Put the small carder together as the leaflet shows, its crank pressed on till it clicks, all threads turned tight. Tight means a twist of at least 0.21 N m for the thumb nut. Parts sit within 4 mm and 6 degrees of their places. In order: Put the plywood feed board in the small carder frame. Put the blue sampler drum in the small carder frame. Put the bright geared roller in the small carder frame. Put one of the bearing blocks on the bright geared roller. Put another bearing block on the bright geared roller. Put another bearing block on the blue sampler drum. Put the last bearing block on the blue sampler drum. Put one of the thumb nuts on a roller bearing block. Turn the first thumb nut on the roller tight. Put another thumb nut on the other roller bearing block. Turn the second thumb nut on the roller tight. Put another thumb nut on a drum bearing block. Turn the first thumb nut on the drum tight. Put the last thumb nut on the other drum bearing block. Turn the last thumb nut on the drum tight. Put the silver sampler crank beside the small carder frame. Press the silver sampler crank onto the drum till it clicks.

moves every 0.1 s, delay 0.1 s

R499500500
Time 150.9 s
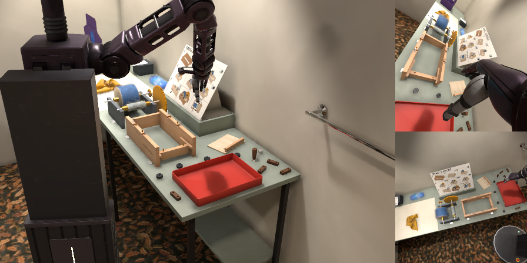C528 R499650612500600500490500600081t513490603i518589604m503590605r489590602l476588586e498553550

R499500501
R501500506502498499500
R505500513506496499500
R509499521510492499500e511518498
R513500527513489498500
R515501531515486497500e518532500
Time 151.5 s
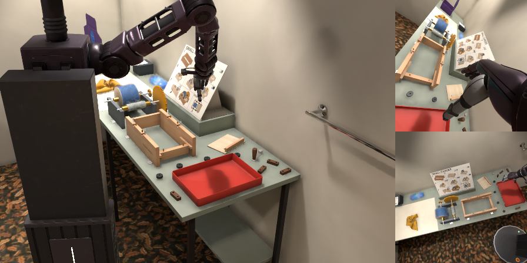C528 R502649618501600509483491598081t513490603i518589604m503590605r489590602l476588586e501559550

R515503534516483497500e519538502
R513506534516481496500e519543505
R511511532513479495500e517546510
R509516530510477493500e515548516
R507522527506477491500e511546520
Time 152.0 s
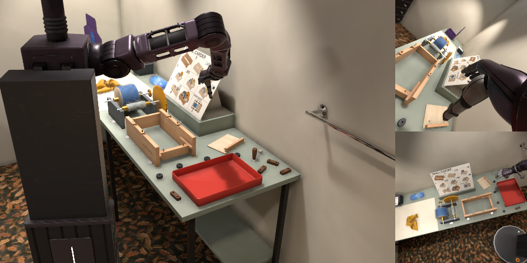C528 R509653635499594534452470583081t513490603i518589604m503590605r489590602l476588586e510579553

R507526524502478490500e508546524
R507529521498480489500e504541528
R507529518494482488500e501536529
R507527515492485488500
R508523513492489489500
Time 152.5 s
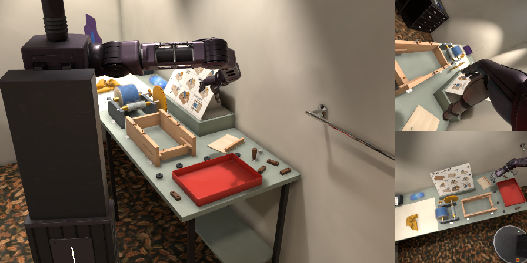C528 R514666646503595532422482560081t513490603i518589604m503590605r489590602l476588586e511598566

R508518509492492490500
R506514507493494491500
R504508504495496494500e497507514
R502504502
hold
